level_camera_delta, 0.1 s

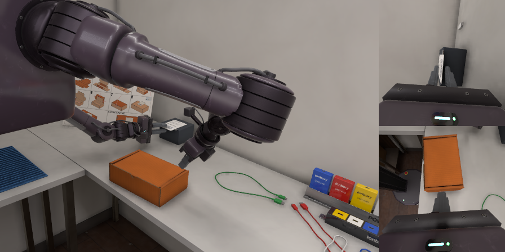R 18 446 813, -41 85 33, 58 -3 82, 0. L -74 510 1246, 80 10 59, -6 99 -8, 15. Base. Camera 1387, 3 37 93, 100 -8 0

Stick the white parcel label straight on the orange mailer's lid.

R500500500500500500503 L503500504500500500500
